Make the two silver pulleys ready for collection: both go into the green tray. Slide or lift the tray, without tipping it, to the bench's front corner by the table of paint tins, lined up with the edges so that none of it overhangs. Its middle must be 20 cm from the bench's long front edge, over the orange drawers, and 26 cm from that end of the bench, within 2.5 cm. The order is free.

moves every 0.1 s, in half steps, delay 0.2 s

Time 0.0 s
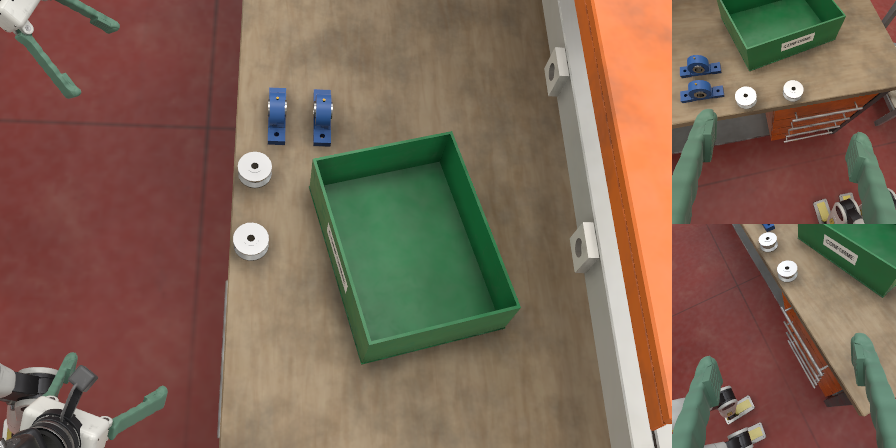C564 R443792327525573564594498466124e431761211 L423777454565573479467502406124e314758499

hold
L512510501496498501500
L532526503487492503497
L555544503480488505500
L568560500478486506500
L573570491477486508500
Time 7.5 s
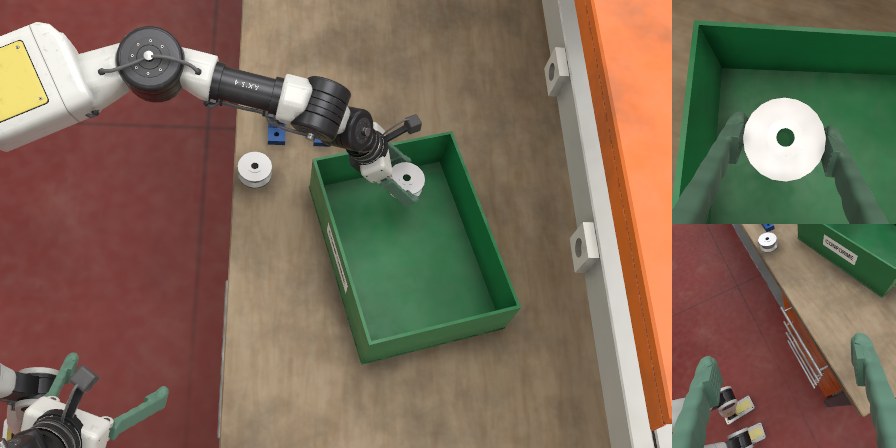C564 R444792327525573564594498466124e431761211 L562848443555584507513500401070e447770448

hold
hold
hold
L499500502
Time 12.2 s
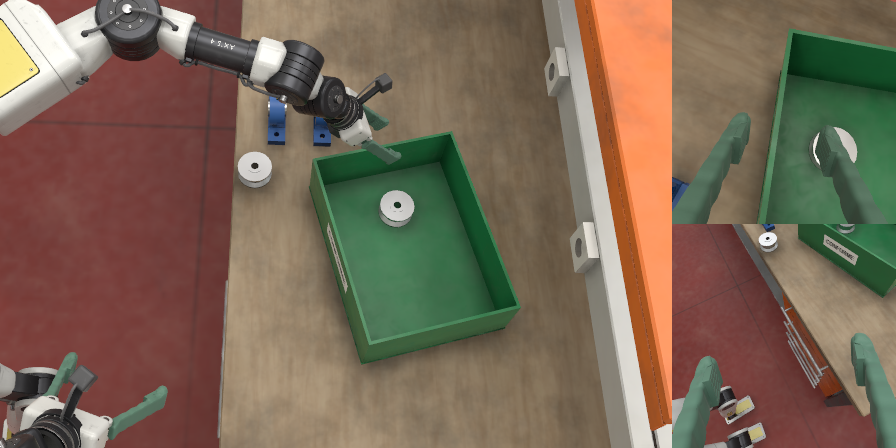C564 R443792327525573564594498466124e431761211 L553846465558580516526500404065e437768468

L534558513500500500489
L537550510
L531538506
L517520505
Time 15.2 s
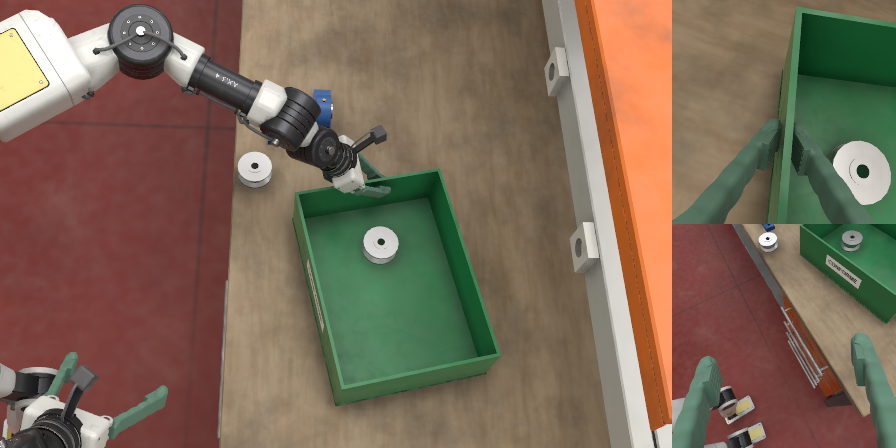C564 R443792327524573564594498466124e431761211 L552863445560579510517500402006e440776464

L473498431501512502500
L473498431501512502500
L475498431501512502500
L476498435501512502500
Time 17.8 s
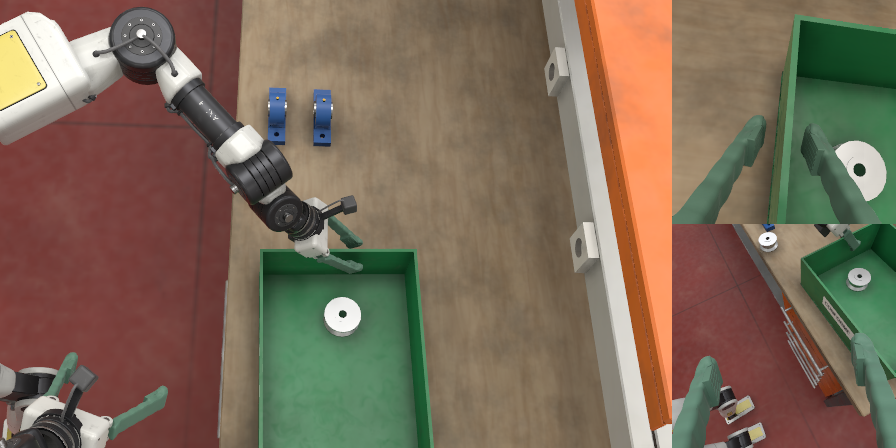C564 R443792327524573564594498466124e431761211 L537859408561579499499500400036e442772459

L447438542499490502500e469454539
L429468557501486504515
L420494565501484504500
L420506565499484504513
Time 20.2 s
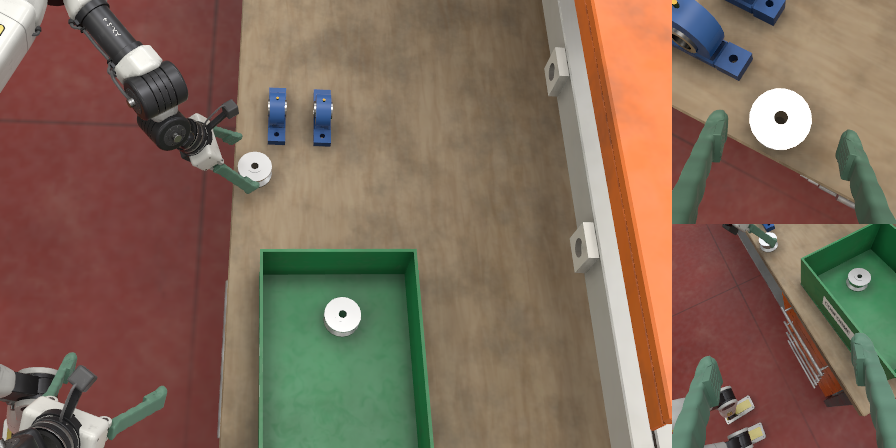C564 R443792327525573564594498466124e431761211 L481869462553583519533500406102e399775502

L521534508
L515524504500500500460
L508512502500500500460
L504504501498500499460
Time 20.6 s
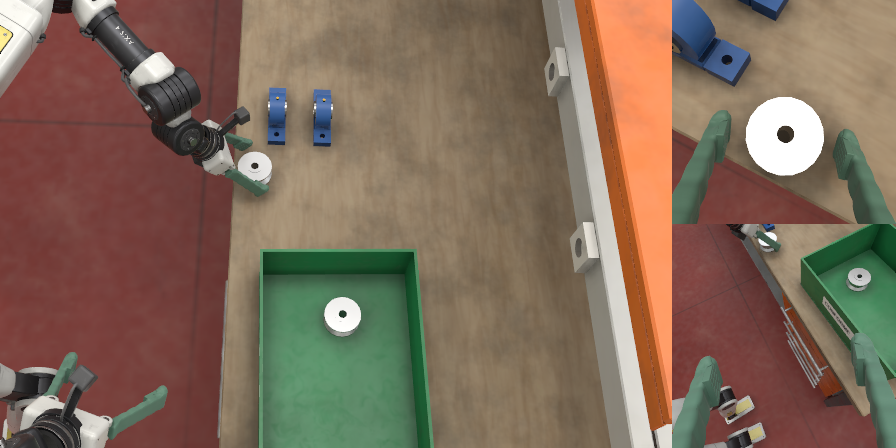C564 R443792327525573564594498466124e431761211 L486878464552583519533500406098e402779501

L500502500498500499470
hold
hold
L500472500e496484501
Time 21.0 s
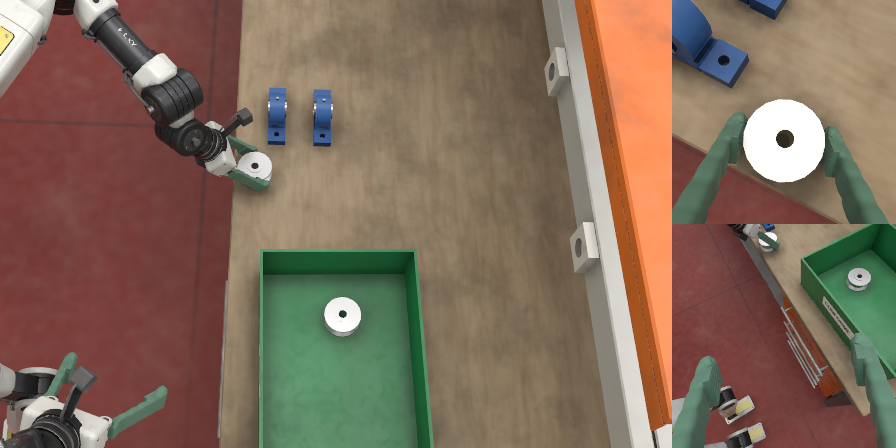C564 R443792327525573564594498466124e431761211 L487879464552583519533500406071e402780500

L501442496e495468503
L509418482500502500500
L514408462502506501500
L526412443502510499500
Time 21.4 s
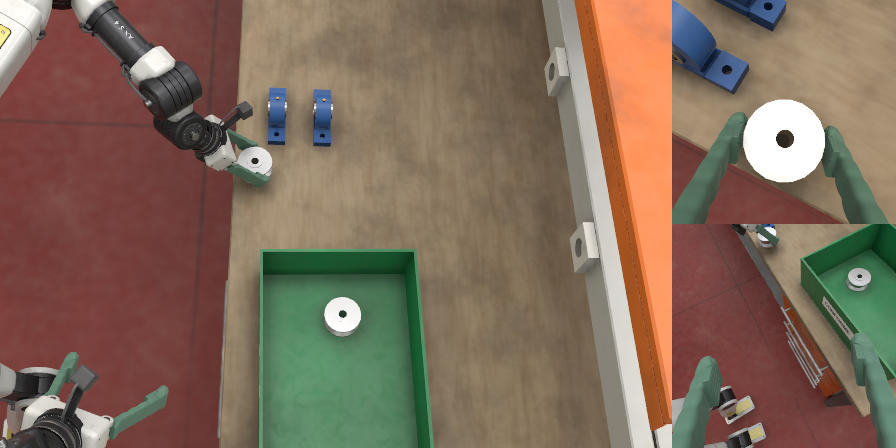C564 R443792327524573564594498466124e431762211 L487871464552583518533500406070e401777501

L534428426500514500500
L537438419500516500500
L538442415500516500500e553460456
L536450412500516500500e555458451
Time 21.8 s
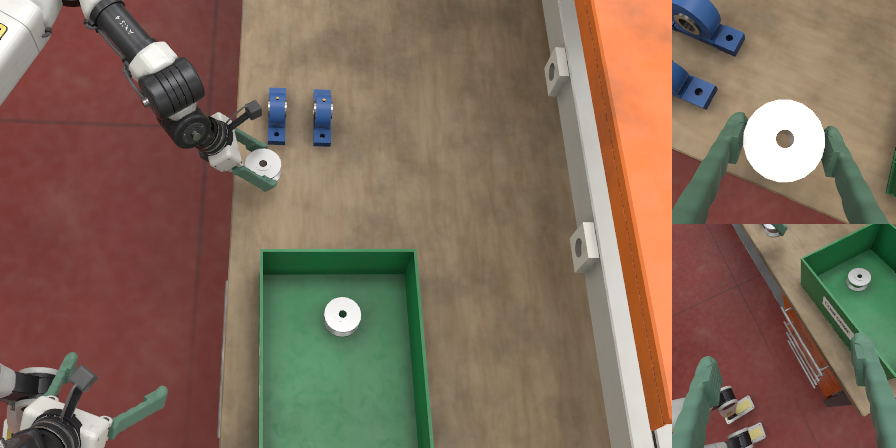C564 R443792327524573564594498466124e431761211 L493854450554583513524500403070e408769496

L537456409501516498500
L538466407501516498500
L540472405498516499500
L540484405500516500500e552482437
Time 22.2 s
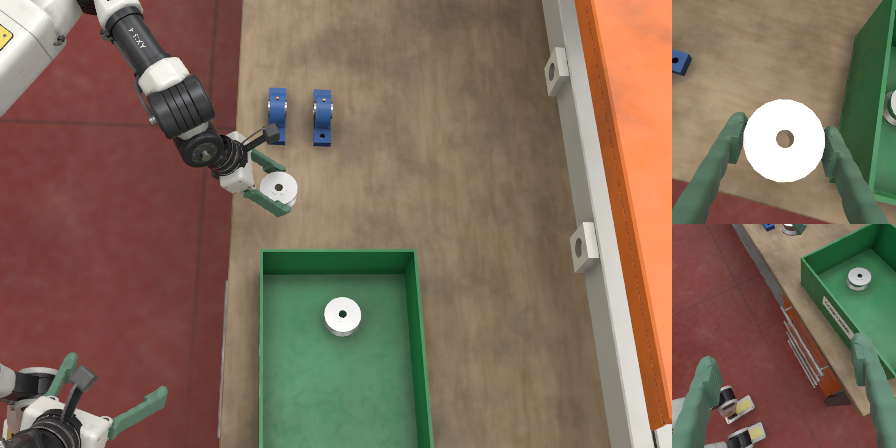C564 R443792327524573564594498466124e431761211 L501844431555583507512500401070e420761486

L541490403501516498500e551486435
L541492403499516498500e546494438
L539496403498516499500e544500435
L539498403500516500500e544502431
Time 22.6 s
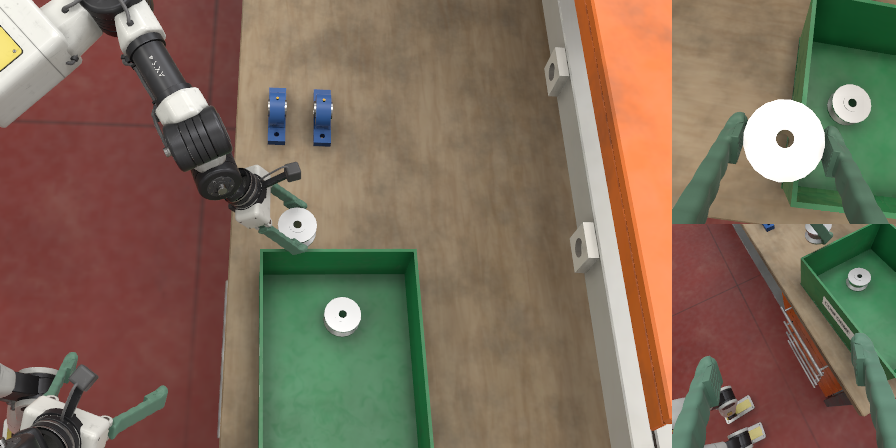C564 R443792327525573564594498466124e431761211 L510841410556583501500500400070e431758472

L541496403501516498500e540500428
L541496403499516498500e536502429
L539498403498516499500e532504428
L538498405498516499500e531504423
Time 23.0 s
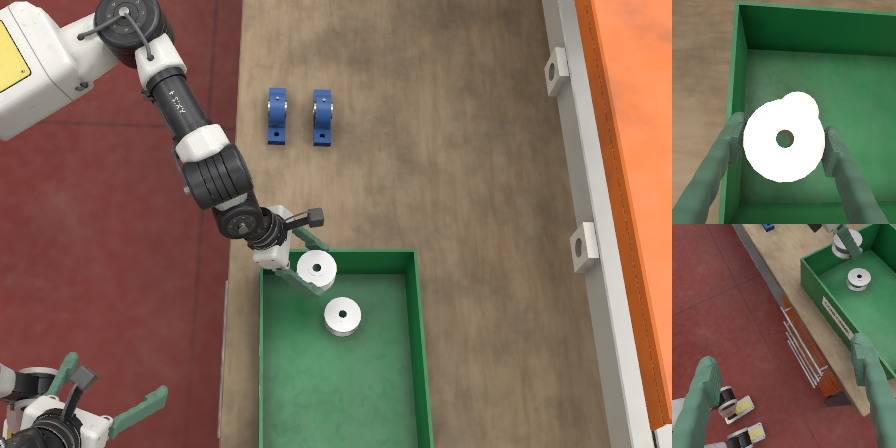C564 R443792327525573564594498466124e431761211 L519841388555583494488500401070e441758456

L541496403499516498500
L538510407501516498500
L533522418501514498500
L523530446499508498500
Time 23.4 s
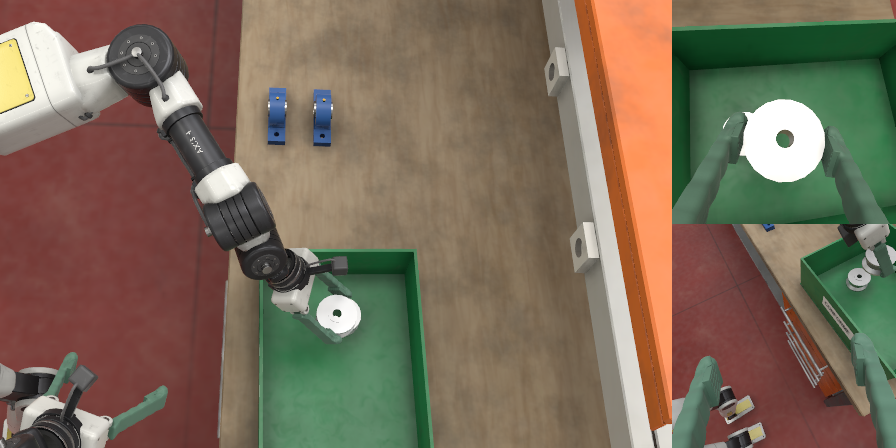C564 R443792327525573564594498466124e431761211 L528842367554583487476500403070e448759439

L508534477
L501522496
hold
L499496502
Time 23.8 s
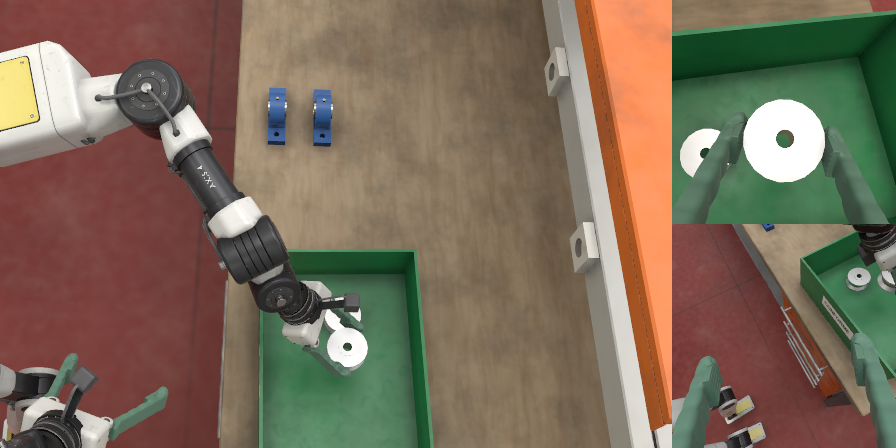C564 R443792327525573564594498466124e431761211 L532849356553583484471500404070e451764428

hold
L500502500
L502526501
L502552501
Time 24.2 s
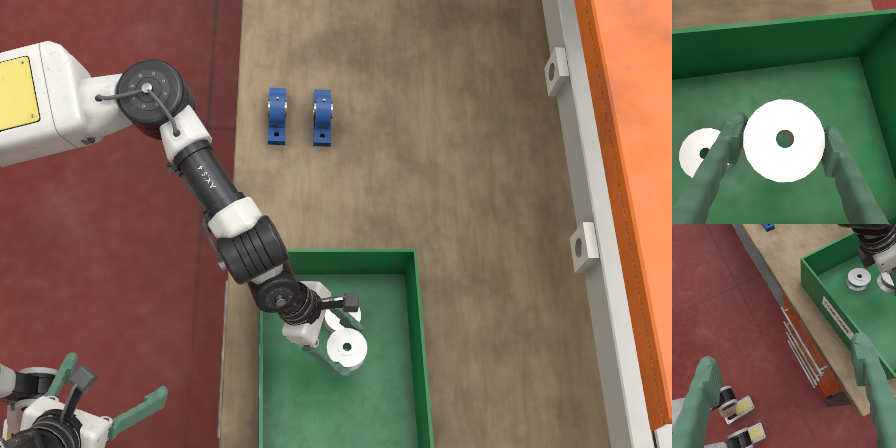C564 R443792327525573564594498466124e431761211 L532849356554583484471500404070e451765428

L502576501
L502586501e506550491
L499582502e505544491
L500564500
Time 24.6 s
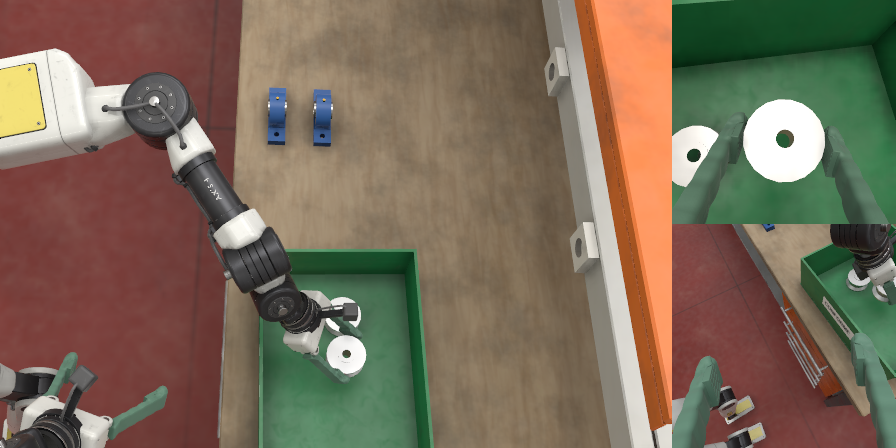C564 R443792327525573564594498466124e431761211 L533862356553583484471500404070e452772427

L498546499
L498532499
L498518499
L499510502500500500522
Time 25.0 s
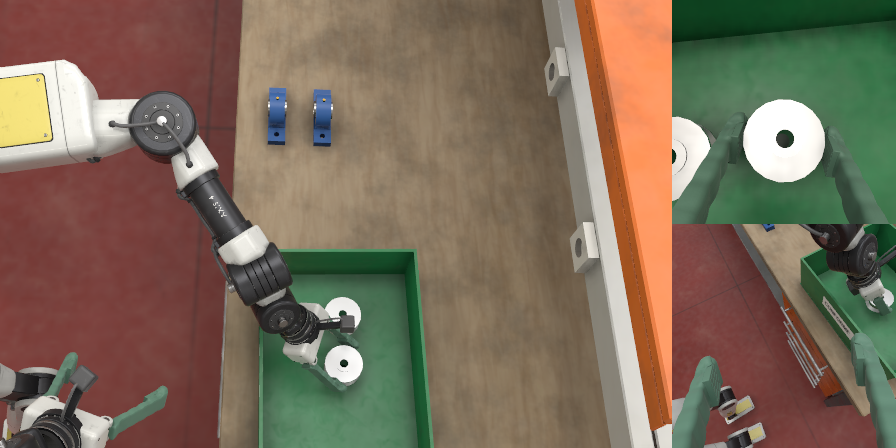C564 R443792327525573564594498466124e431761211 L533875356554583484471500404070e453780426

hold
L499502502
hold
hold
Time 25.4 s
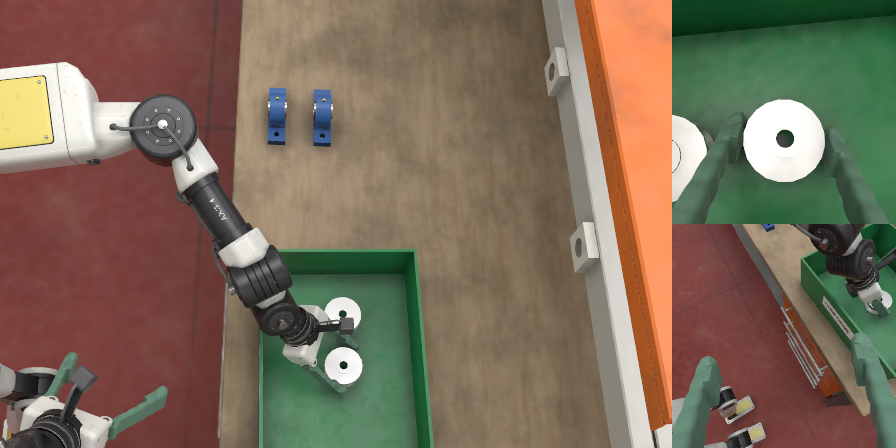C564 R443792327525573564594498466124e431761211 L533877356554583484471500404077e453782425

hold
hold
hold
L498470499
L500440500
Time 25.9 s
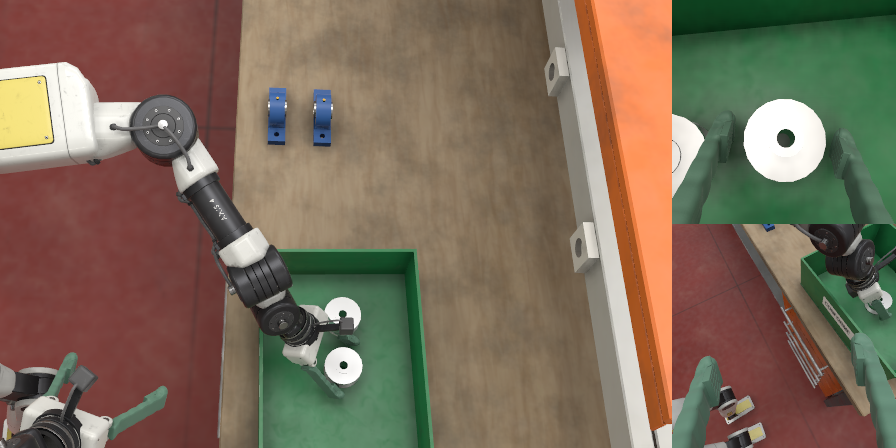C564 R443792327525573564594498466124e431761211 L533878356554583484471500404093e453782425

L500414500
L498404499
L491398502e492430508
L482400505501500502508
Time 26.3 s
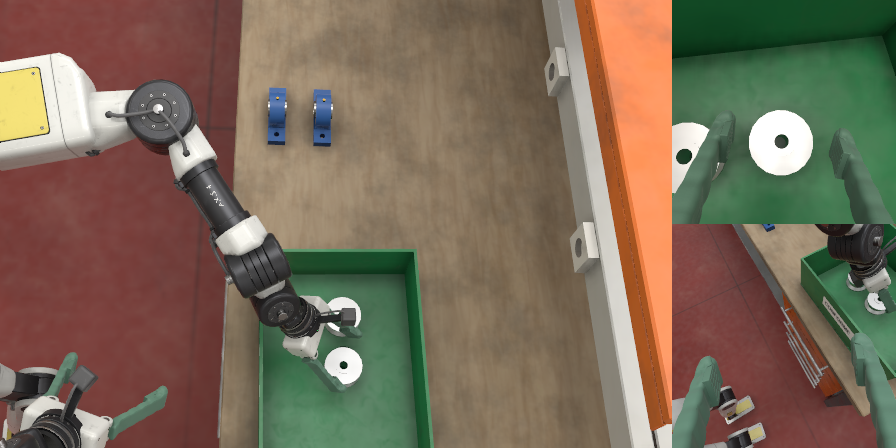C564 R443792327524573564594498466124e431761211 L533863356554583484471500404093e452776427

L463408513
L441424519500502500518
L427436526
L416448527500500500517
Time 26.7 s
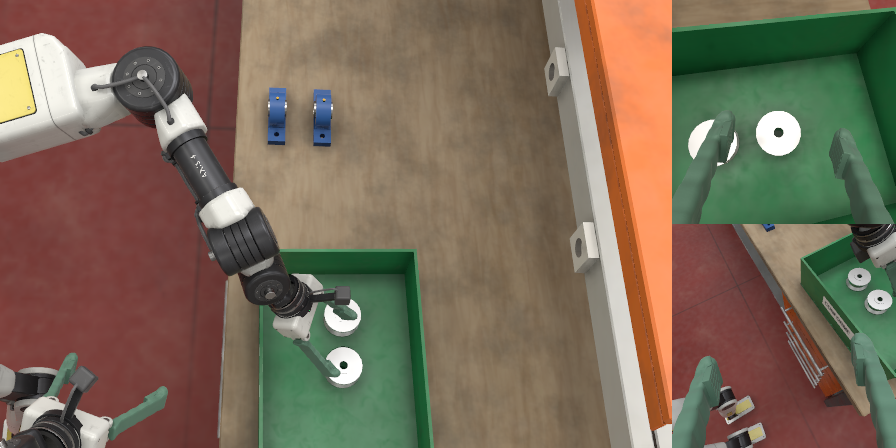C564 R443792327524573564594498466124e431761211 L527842358554583484471500404097e450761431

L414456528
L416460527501500502506e472458542
L432470521
L452478516
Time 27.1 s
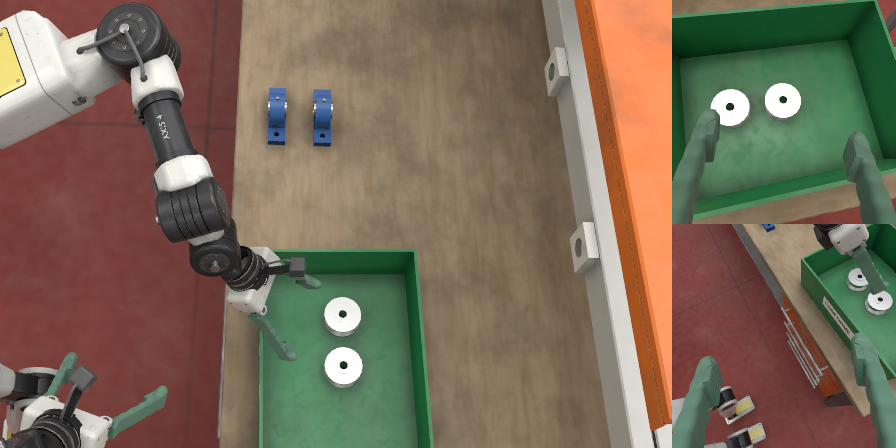C564 R443792327524573564594498466124e431761211 L508831365555582483471500404122e445753444

L475488508
hold
hold
hold
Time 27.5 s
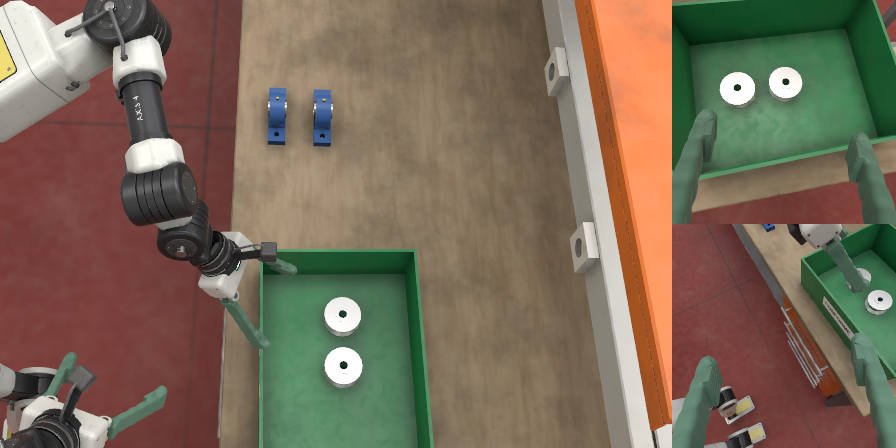C564 R443792327525573564594498466124e431761211 L499827367554582483471500404124e441747449

hold
hold
hold
hold
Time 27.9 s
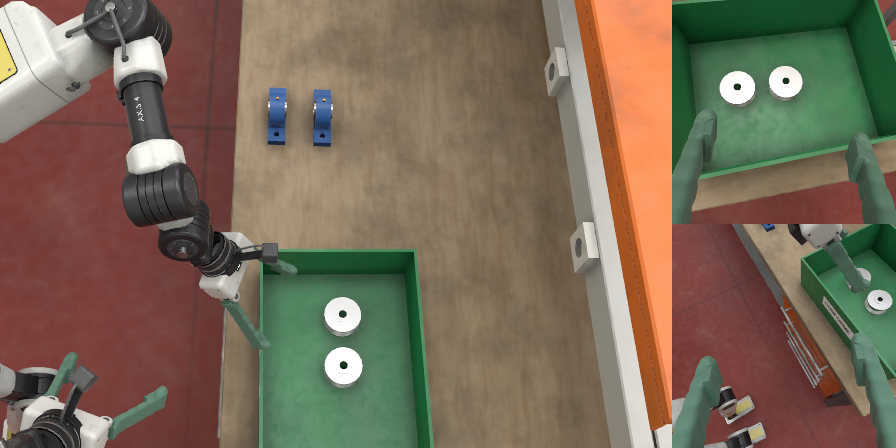C564 R443792327525573564594498466124e431761211 L500827367554583484471500404124e441747449

hold
hold
hold
hold
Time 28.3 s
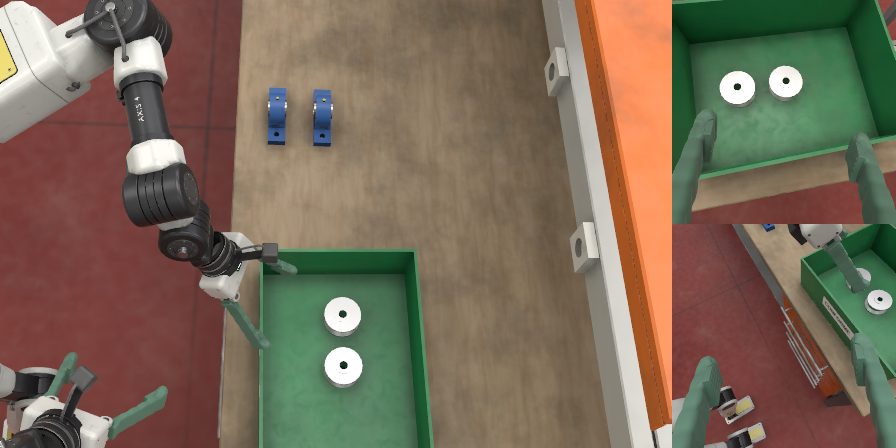C564 R443792327525573564594498466124e431761211 L500827367554583484471500404124e441747449

hold
hold
hold
hold
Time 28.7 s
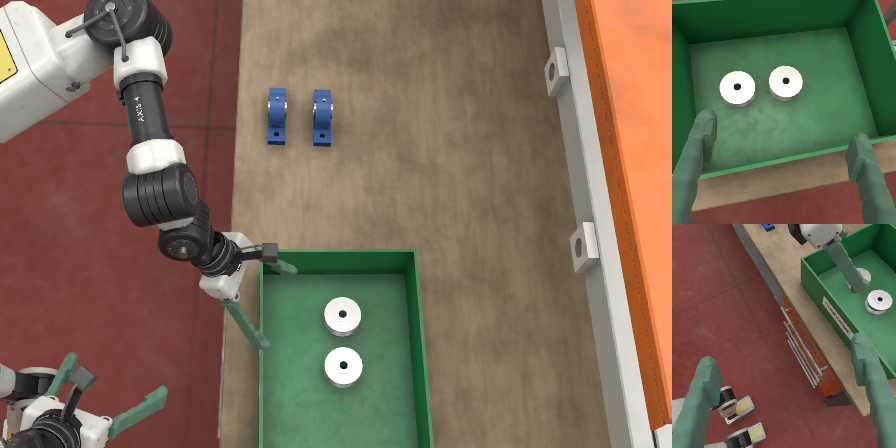C564 R443792327525573564594498466124e431761211 L500827367554583484471500404124e441747449

done
